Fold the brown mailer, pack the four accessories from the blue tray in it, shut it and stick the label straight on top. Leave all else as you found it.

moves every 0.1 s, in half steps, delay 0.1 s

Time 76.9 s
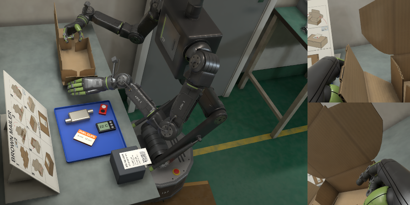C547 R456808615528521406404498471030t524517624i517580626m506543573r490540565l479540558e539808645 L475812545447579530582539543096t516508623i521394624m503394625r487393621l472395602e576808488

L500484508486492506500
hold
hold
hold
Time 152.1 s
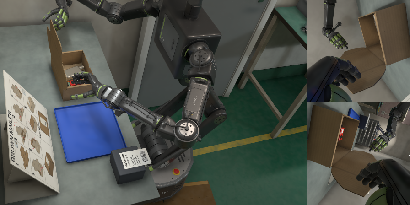C547 R430781609441542431576500435069t515505624i521589626m504588625r488589622l472591609e507785651 L473783508410543503496500400069t515496624i521412626m504412626r488410622l473411609e582760442

R509502412500492500500 L443506556501510501500e384506544
R511504405 L443506565500510500500
R515502427t500506500i500496500m500495500r500495500l500495501 L458504552t500494500i500504500m500505500r500505500l499503500
R517500455503502500500l500494501 L480502534500498500500l499503500
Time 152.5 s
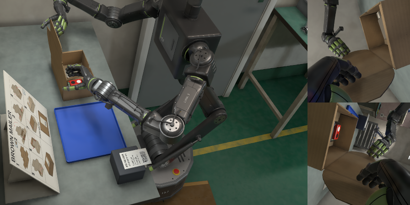C547 R431782593444542429578499438069t515505624i521589626m504588625r488589622l472591609e506787645 L463784520410543508491500400069t515496624i521412626m504412626r488410622l473411609e569762446

R516500479501508501500t500506500i500496500m500495500 L494500517500492500500i500504500m500505500l499502500
R513500493500512500500i500496500m500497500r500497500 L503500506500490500500t500499500i499500500m500500499r500506500l499502499e457494522
R510500499500514500500t500505500i500499500m500499500r500496500l500497500 L506500503501490501500t500494500i500502500m500501499e464508524
R507500499500514500500t501512500i500496500m500498500 L507500501501488501500t500486500i500505500m500502500
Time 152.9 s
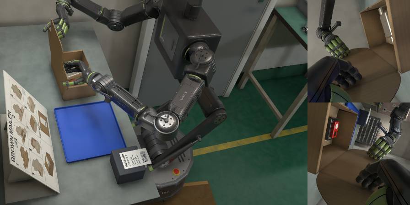C547 R433781589438542434573500432059t515509624i521583626m504582625r488584622l472584610e509791644 L461783525409542501498499400062t516493624i521415626m504416625r488419622l473418610e564760448

R508502500500516500500t501518499i500494500m500497500 L508502500501486501500m500502500
R508502500501516499500t501517498m500497499 L510502502501484499500t500484499i500505500m500503500
R511502500501516499500t501518497i500492499m500494499r499494500l500496499 L510502504501484499500t500485498i500504499
R513502499500518500500t501516498i500492499m500493499r499492500l500494499 L510502504500484500500t500482497i500508499m500506499r500504500l500504500
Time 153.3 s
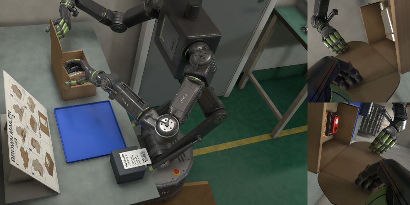C547 R434781591430542442564500423042t516521623i521577625m504579625r488581622l472581610e514794645 L463783525410543491510500401048t516484624i521422625m504419625r488420622l472418610e566768450

R514502497500518500500t500514498i500493499m500493500r500492500l500494500 L510502504500482500500t500487498i500506499m500506499r500506500l500506500
R517502497500514500500t500512498i500495499m500494499r500497499l500495500 L511502506500484500500t500489499
R520502497500510500500t500511498i500495499m500495500r500497499l500495500 L513502507501488501500t500491499i500502500m500503500
R521502496501508499500t501510498i500495499m500495499r500498500l500495500 L514504509500490500500t500489498i500506499m500505500r500505500l500505500
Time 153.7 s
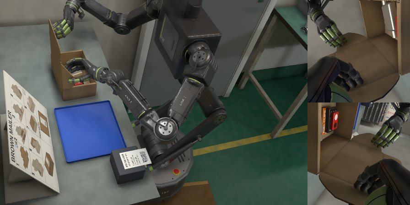C547 R437781592424542450555499417023t516532622i520569624m504571624r487574621l472573609e519798647 L465783526411542481521500402032t517474623i521428624m504425624r488425622l472423610e566775454

R523502495501508499500i500496500m500496500r500499500l500496500 L517504509500492500500t500489498m500506500r500505500l500505500
R520502495t501507499i500497500m500497500r500499500l500496500 L515504510501494499500t500490498i500506499m500506500r500506500l501506500e460520539
R513502496t500507499i500497500m500497500r500498500l500496500 L508504503t499492499i500504500m500505500r500505500l501505500
Rt499489503i501503501m500501501l501500500 Lt499493499i500504500m500504500r500504500l500504500
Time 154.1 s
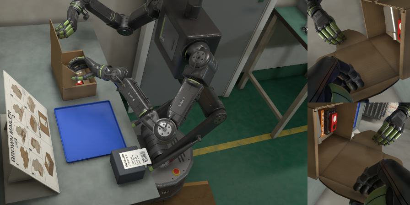C547 R440781592423542453552499415014t516537621i520565624m504567624r487572621l472569609e521799647 L467783528412542477525500403018t517466622i521434623m504432624r488431622l472429610e566778456

Rt498486503r500497500l501502500 Lt499493499i500504500m500504500r500504500l500504500
R506498497500500500500t499484503 L504500499500500500500t498512503i500496502m500498501r500498500l500498500
R510498496500504500500t499491502l500502500 L508500503500498500500t498515503
R517502495501506501500t500499501i500497501m500496501r500496500l500495500 L511502506500496500500t499510502i500501501m500503501r500504500l500504500
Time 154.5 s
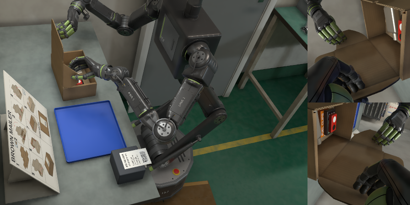C547 R440781592422542453551499414032t515521625i521568625m504568625r487569621l473570609e522800648 L468782528412542477526500403024t515473624i521434625m504433625r488432622l473431610e566778456

R523504492503506500500t500504500r500496500l500495500 L513506510500494500500t500501500m500504500l500505500
R526504489503506500500t500506499i500496500m500495500r500496500l500495500 L514506517500492500500i500505500m500505500
R524502488500508500500t500508499i500499500m500500499r500493500l500495500 L514504520500492500500t501493499i500501500m500499500r500504500l500503499
R524504488500508500500t500511498i500498499m500500499 L513506519500492500500t501488498i500502499m500500499
